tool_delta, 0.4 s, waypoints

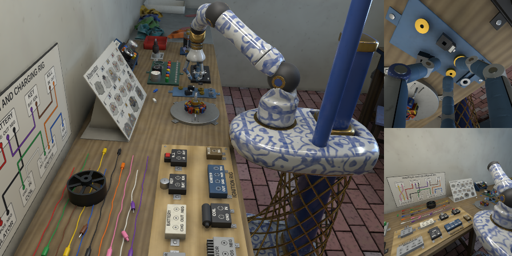R 50 661 1589, 0 100 -1, 99 0 16, 26, tips 0 -21 146, 18 10 147, -18 11 146. Base. Camera 743, 3 52 86, 100 -5 0

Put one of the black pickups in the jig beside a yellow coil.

R499499500500501500503t500494500i502502500m498501500
